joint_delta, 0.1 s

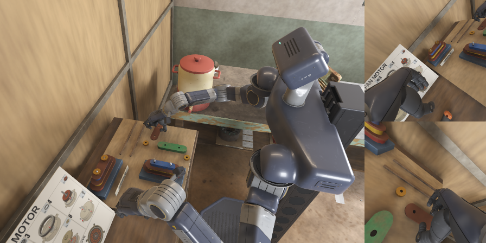R joints 47 57 -80 100 31 -78 48, 540 -174 36, 0 0 -100, 100 -3 0, 25, tips 16 19 106, 16 75 107, 6 43 74, -10 40 66, -22 39 60. L joints 77 73 -53 107 81 -93 2, 438 333 215, -1 -1 -100, -94 33 0, 40, tips 15 -19 124, 21 -74 126, 4 -74 126, -12 -75 122, -27 -76 110. Torso joints 529. Base. Camera 269 640 912, 12 -72 -69, -98 -20 4

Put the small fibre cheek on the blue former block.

R508480476488477527504501t500499500i500500500m500500499r500500500l500500500 L500501501499501499500501t500501500i500499500m500500500r500500500l500500500 B500500500
